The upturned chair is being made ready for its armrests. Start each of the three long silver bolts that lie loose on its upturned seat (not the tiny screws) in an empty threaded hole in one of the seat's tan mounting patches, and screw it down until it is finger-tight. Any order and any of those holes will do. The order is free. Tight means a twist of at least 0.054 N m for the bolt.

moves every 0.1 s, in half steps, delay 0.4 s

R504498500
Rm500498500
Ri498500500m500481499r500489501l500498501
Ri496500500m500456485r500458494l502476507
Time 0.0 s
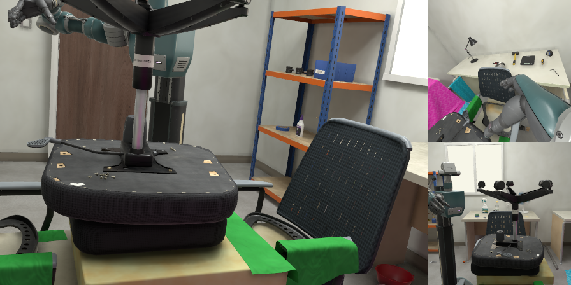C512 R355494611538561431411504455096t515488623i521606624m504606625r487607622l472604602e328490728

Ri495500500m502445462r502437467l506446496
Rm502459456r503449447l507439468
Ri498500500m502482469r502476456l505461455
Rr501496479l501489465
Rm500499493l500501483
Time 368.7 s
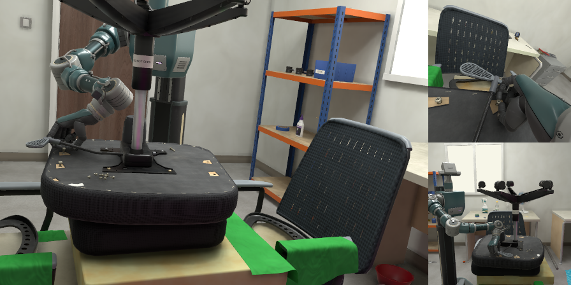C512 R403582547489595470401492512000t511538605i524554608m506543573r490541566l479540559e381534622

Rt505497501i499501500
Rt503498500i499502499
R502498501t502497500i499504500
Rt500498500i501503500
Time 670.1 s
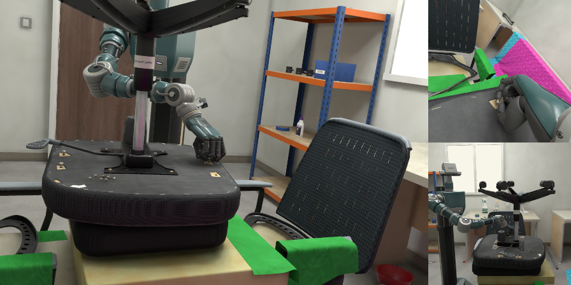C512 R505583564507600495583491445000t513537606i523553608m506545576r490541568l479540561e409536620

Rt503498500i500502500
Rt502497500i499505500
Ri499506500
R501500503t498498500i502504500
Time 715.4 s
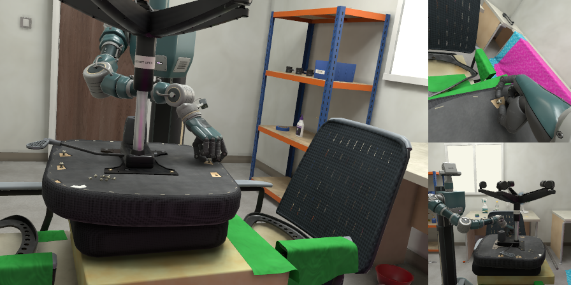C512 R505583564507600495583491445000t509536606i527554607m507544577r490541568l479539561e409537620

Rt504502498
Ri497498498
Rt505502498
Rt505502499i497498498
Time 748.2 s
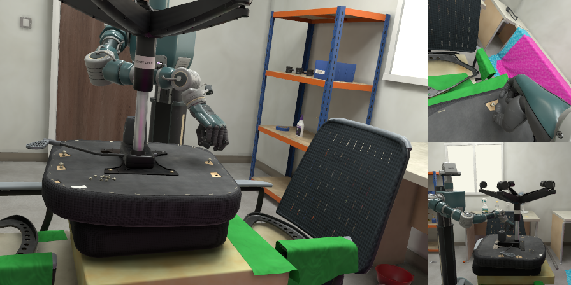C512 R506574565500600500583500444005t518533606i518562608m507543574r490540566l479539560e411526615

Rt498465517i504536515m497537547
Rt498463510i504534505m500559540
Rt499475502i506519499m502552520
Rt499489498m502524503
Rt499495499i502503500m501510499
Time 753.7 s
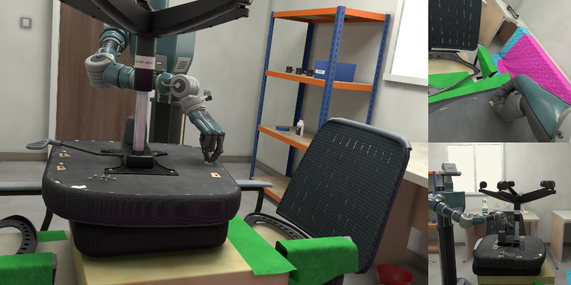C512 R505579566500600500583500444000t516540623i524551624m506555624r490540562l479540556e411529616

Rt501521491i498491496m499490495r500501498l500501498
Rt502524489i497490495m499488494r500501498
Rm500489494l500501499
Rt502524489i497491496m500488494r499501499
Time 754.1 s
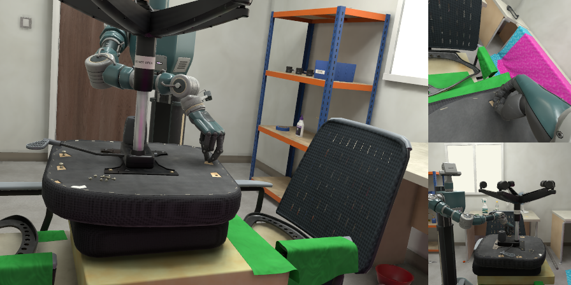C512 R505579566500600500583500444000t516540623i523551624m505554625r490541558l478541552e411529616

Rr499502499
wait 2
R502498501498510499500
R502498501498518499500
R502498501500524500500
R502498501500524500500
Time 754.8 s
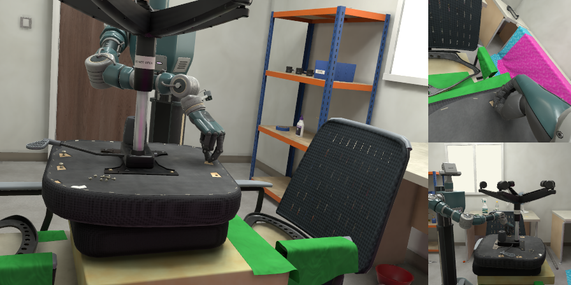C512 R505579566500600500583500444000t517540623i522550624m506554625r490543556l478542551e411529616

R502498501500524500500
R502498501500522500500
R502498501500514500500
hold
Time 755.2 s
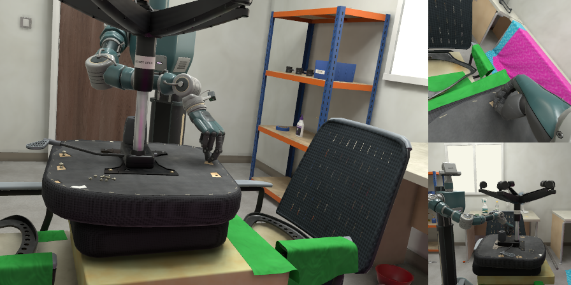C512 R505579566500600500574500433000t516540623i522549624m506555625r490543556l478542551e411530616

R500498500
Rt504525488i499493497m499486492
hold
hold
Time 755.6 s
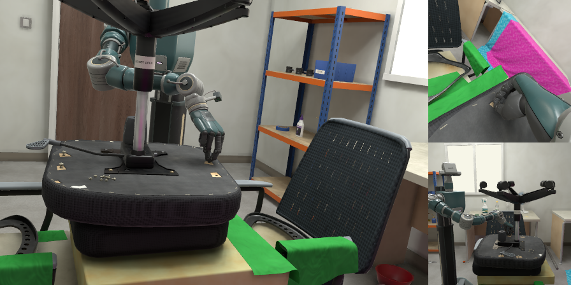C512 R505579566500600500567500426000t515540623i522548623m506555625r490543556l478542551e412530617

hold
Rt504525488i501505502m498500500
Ri501508503m499500500
Ri502510503
Rt503522489i501509502m500496498
Rt503519491i500504501m499494498
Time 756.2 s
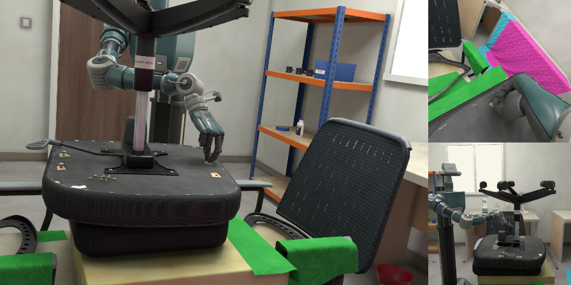C512 R505579566500600500567500426000t516540623i523549624m508556626r490543556l478542551e412530617

Rt502517492i499496499m500497499
hold
hold
Ri499493498
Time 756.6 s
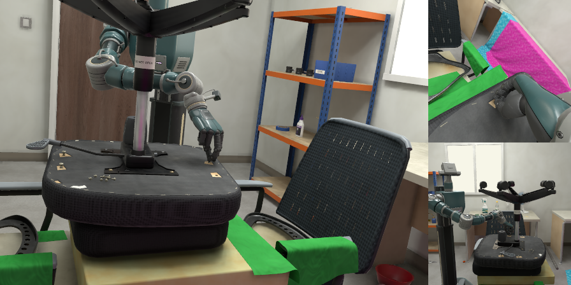C512 R505578566500600500567500426000t518548620i525560627m508559627r490543556l478542551e411530617

Ri498490496m499498499
hold
Ri498492497
Rt502513494i499495499m500499500
Rt501505498i500499500
Rt500499500i500501500m500501500
Rt500499500i500502500
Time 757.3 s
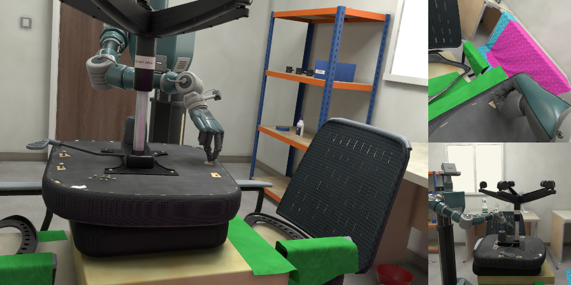C512 R505578566500600500567500426000t517548621i524555626m507560627r490543556l478542551e412530617

Rt501499500i500502500m500503500
Rt501499500i500503500m500503500
Rt501494500i500507499m500505499r500499501l500499501
R499508502t500485502i499509500m500506499r500499502l500500503
Rt500481503i499507500m499503499r500498506l500499504
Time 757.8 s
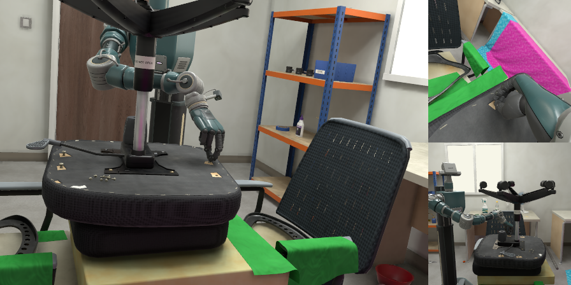C512 R506577566500600499567500426000t516545622i524556626m507561627r490543556l478542551e412530617

Rt500479503r500499504l501497504
Rt499490501r501497504l501498505
Rt499500501r500498503
Rt499504500r500499503
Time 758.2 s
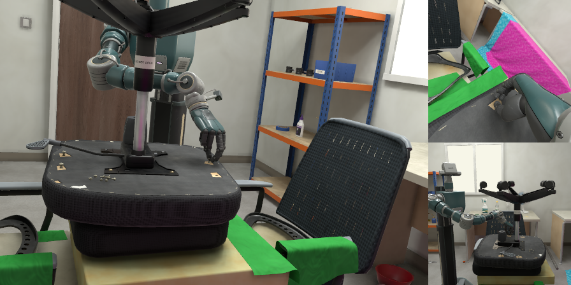C512 R506578566500600500567500426018t516533623i524565626m507567626r490542558l478541554e412530617

Rt500504500l500500502
Rr500500502
Rr500501502
hold
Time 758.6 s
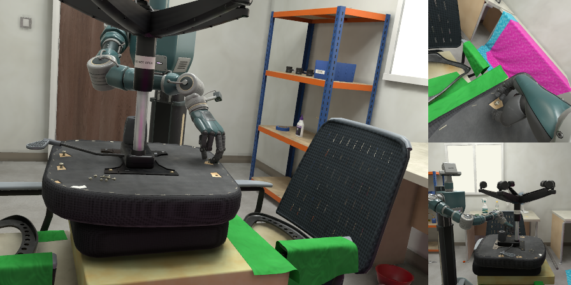C512 R506579566500600500567500426024t515527624i523566626m506566626r490539564l478539559e412530617

Rl501500500
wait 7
R501500503
hold
hold
hold
R501498503e498488495
Re496474490
Re495464485
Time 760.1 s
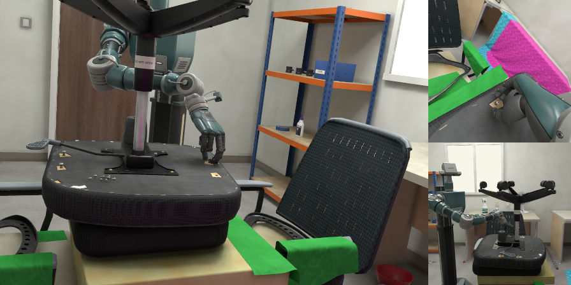C512 R506579566500600500567500426024t515527624i523566626m506566626r490540566l479539560e412530617

R499494502500498500500
R499484502500492500500
R499478502500484500500
R499484502500474500500e493504501
R499494502500466500500
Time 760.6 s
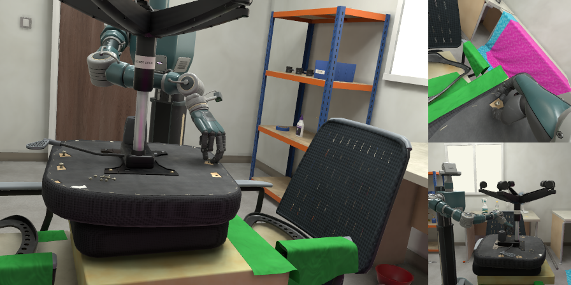C512 R506579566500600499567500426024t515527624i523566626m506566626r490540566l479539560e411525614

R500498500501462498500
R498498499500462500500
R500498500500462500500
R501498503500466500500
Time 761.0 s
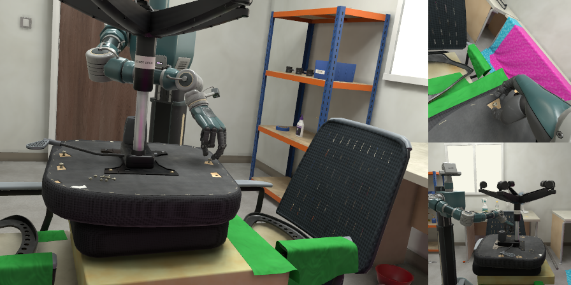C512 R506576566500600500579500438024t515527624i523566626m506566626r490540566l479539560e410525614

R497498503498474499500
R495498502498482499500
hold
hold
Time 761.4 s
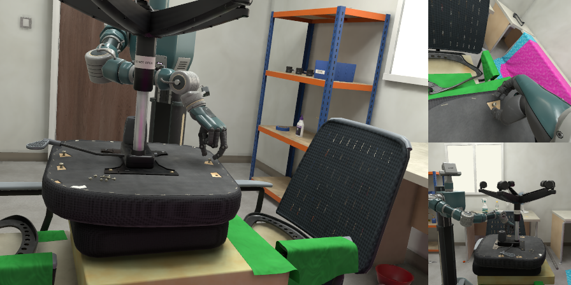C512 R506575565500600500591500459024t515527624i523566626m506566626r490540566l479539560e411525614

hold
hold
Rt500501500i500497499m500497499
Rt500504500i500494499m500494499
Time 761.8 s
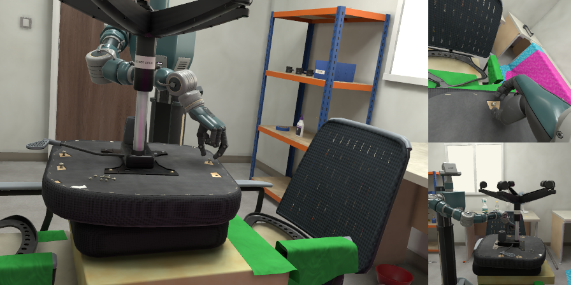C512 R506575565501600499595499469024t515527624i523566626m506566626r490540566l479539560e411525614

Rt500504500i500494500
Rt500504500m500495500
Rt500504500i500496500m500496500
Rt500504500i500495500m500496500
Rt500504500i500495500m500495500
Rt500504500i500495500m500495500
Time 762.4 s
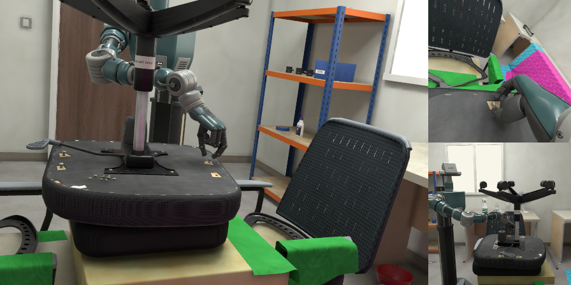C512 R506575565501600499595499468014t515531624i523560626m506560625r490540566l479539560e411525614

Rt500504500i500495500m500495500
Rt500504500m500496500
Rt500504500m500497500
Rt500504500
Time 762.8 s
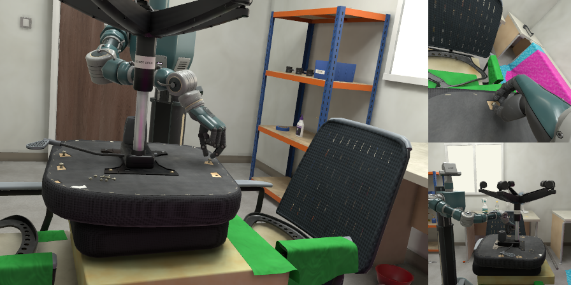C512 R506575565501600499595499468005t515535624i524555626m506556625r490540566l479539560e411525614

Rt500502499i500498499
Rt500508497i499495498m500495498r500500498l500500498
Rt501516494i498492497m499492496r500500497l500500497
Rt501511496i498494498m499494497r500500497l501500497
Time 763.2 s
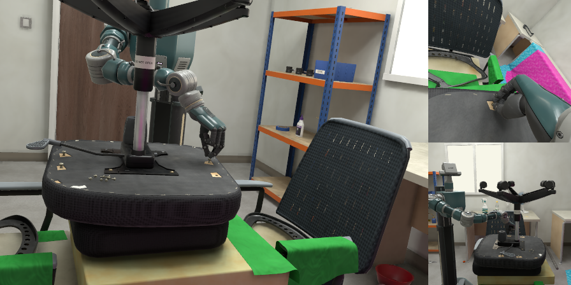C512 R506575565500600499595499468000t515540624i524551625m506551625r490540566l479539560e411525614

Rt500503499i499499499m500499499r500500497l501501497
Rr500500497
Ri500498499l500500498
Rr500501498l500500499
hold
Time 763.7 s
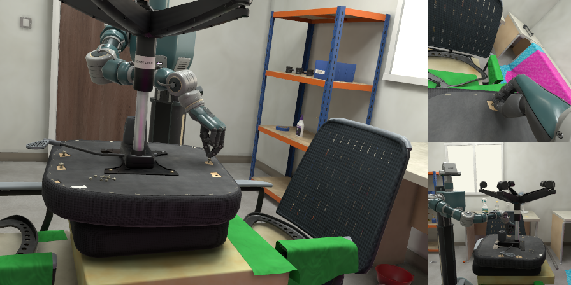C512 R506575565500600499595499468000t515542624i523550625m506549625r490540562l479539556e411525614

Rt500503499r500501500
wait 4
R497506503
R497512503
R497508501502500501500
hold
hold
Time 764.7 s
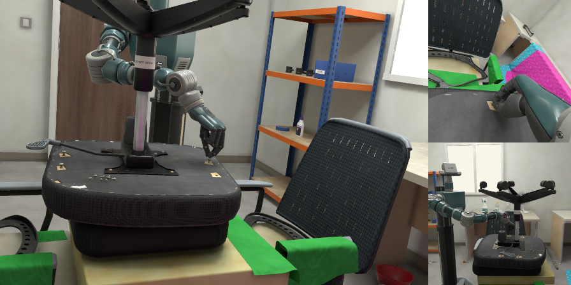C512 R506575565501600499595499468000t515541624i524550625m507550625r490541560l479540555e411525615

R499502502
R499506502499508502500
R501510503499518502500
R501512503499516502500t501507498i499497499m499498500
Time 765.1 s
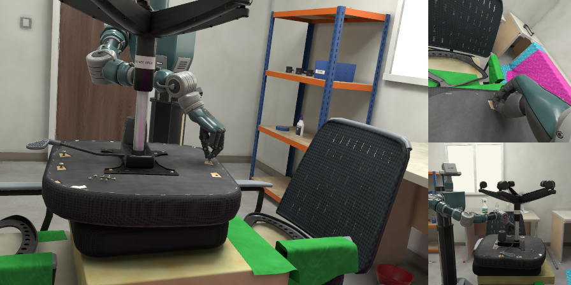C512 R505576565500600500595500469000t515541624i524550625m507550624r490541560l479540555e412526615

R501512503500508500500t503524489i496489495m499491495
R498512504t505538479i494482491m498484491r499501499
R498514504t506540474i494479489m497483489r499501498l500501498
Rr500501497
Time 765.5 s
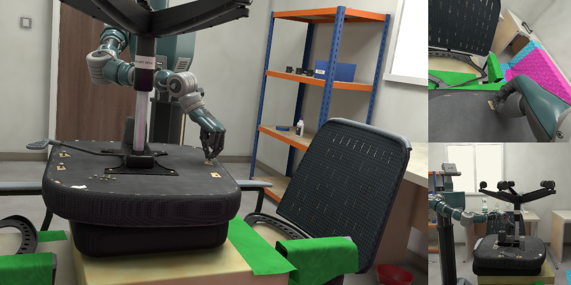C512 R506577565500600500592500461000t515541624i524550625m506548623r490541560l479540555e412525615

Ri494480489l500501498
R502514501t506537476r500501498l500501498
hold
Rt505531482i495484492m498488493
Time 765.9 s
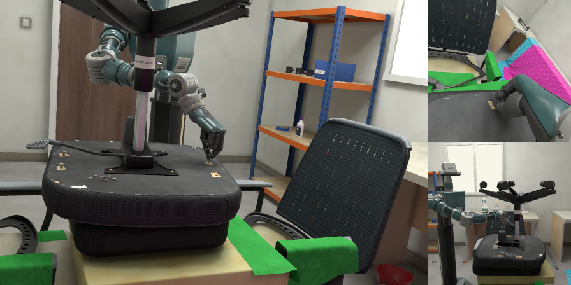C512 R505577565500600500592500460000t515545623i523549625m506546623r490542559l479541553e411526615

hold
Rt504530483
Rt504528485i495486493m498489494l501499501
Rr500500501
Rt506538475i493480489m498484490
Rr500500499l500501499
hold
Rr500501499
Rt505531482i495485492m499488493
Rt505531483l500500501
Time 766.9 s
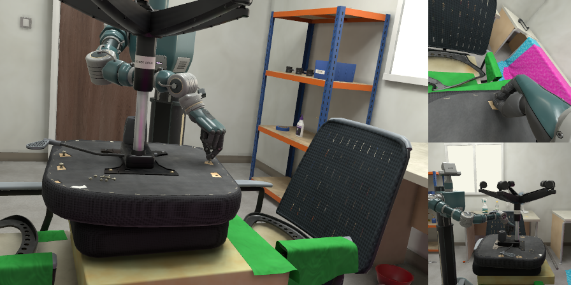C512 R506577566500600500592500460000t515545623i523549625m506546623r490542557l479541552e411526615

Rr500500501
hold
R500518500t505530483i495485492m499489493l501499500
R500520500l501499500
R500524500t505532481i495484491m499488492
Rt506538475i493481489m498484489
Rm498484490r499500499
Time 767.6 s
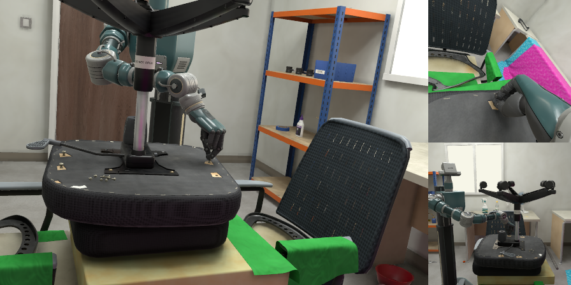C512 R506577566500600499592499460000t515545623i524548625m506546623r490543557l478542552e411526615

R502526501l500501499
R502526501501510503500t506536478i494482491m498485491
R501526503501522503500t505533480i494484492m498487492
R501526503501528503500t505531483i495485493m499488493
R501524503500530500500t504528485i495487493m499490494r500500501l500499501
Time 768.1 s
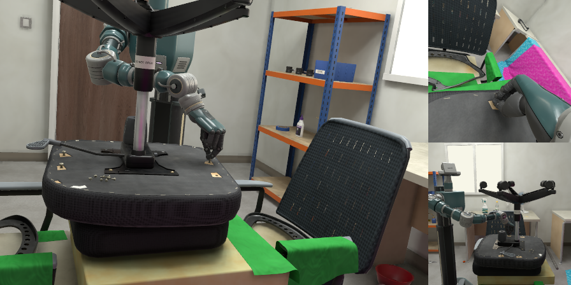C512 R505577565501600499592499460000t515545623i524548624m506546622r490543557l479541552e412526615

R501524503500530500500i495486493m499489494
R501526503502530501500t505531482i494485492m499488493
R501526503502530501500t506536478i493485492m499485491l501500500
R503526503501530503500t507537476i492480490m498483490r500500499
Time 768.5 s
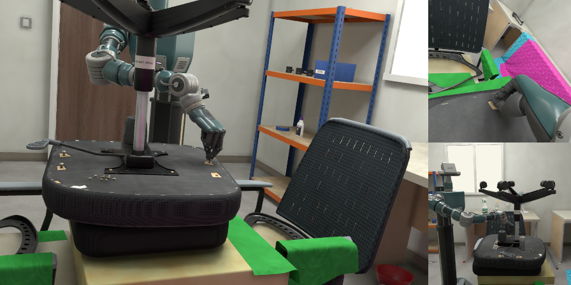C512 R506577565500600499584499445000t515545623i524548625m505546622r489543556l478542551e411526615

R503524503501522503500
Rl500501499
Rm498483489
Rt506538475
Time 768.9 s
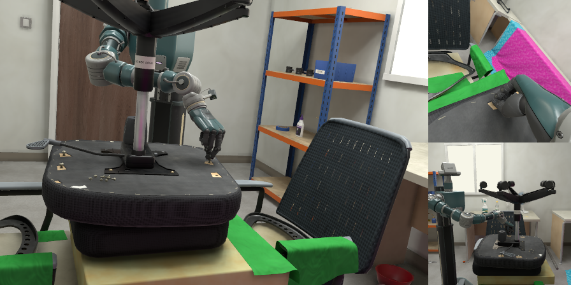C512 R505577565501600499572499431000t515545623i524547624m506546623r490543557l478541552e412527615

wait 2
R501504503
R501508503
R501504503t502510496i498498498m500498499r500500501l501499501
R500500504t507539475i492481489m498483489
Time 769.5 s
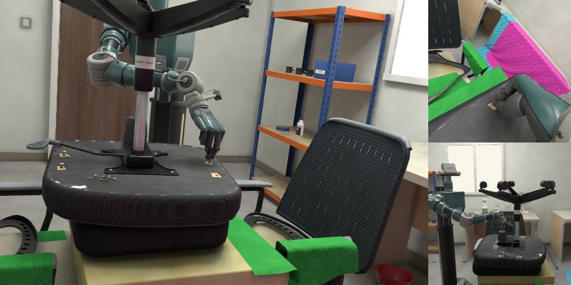C512 R506577565500600499568499426000t515545623i524546624m506546623r490543556l478542551e412527615

R501500503503494499500t502515494i498495497m500496498l501499501
R501500503503488499500t507538475i492479488m498482488
R501500503503490499500i492480489r500500499
R501500503500494500500l500501499
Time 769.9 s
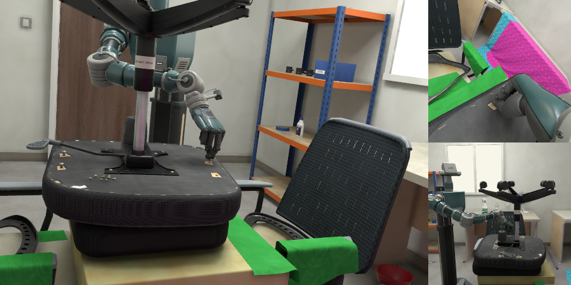C512 R506577565499600500567500426000t515545623i524548625m506547623r490543557l478541552e412527615

hold
hold
Rt506538476m498482489
Rt505533480i494485492m498486491l500500501
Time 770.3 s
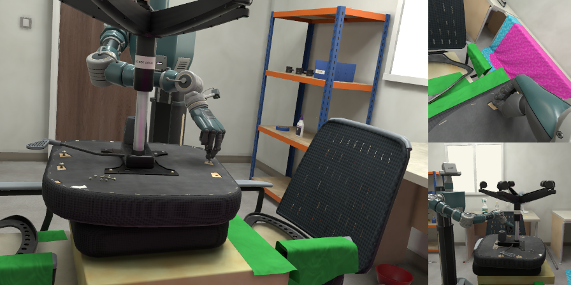C512 R506577565500600501572501431000t515546623i524545624m506546623r490543557l478542551e411527615

Rt502513493i498498498m500499498r500498503l501498503
Rt500490500i501514501m500514501r500498506l501499505
Rt500483502i501514501m501517502l500498504
Rt500483502i500513501m500516503l500499503
Ri500509501m500511503r500500502l500500502
Ri499505500m500503501r500500502l501500502
Rt500499500r500500502
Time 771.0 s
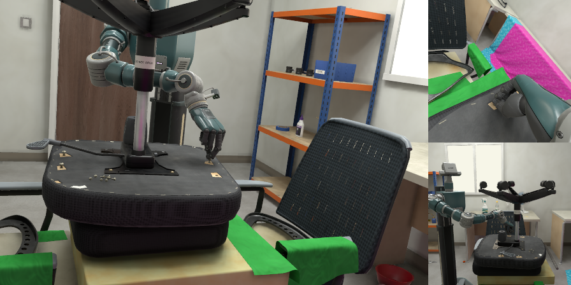C512 R506577565500600501572501431000t515544622i524553625m506552623r490541561l479540555e411527615

Rr500500502l500500502
Rr500500502
Rl500500501
hold
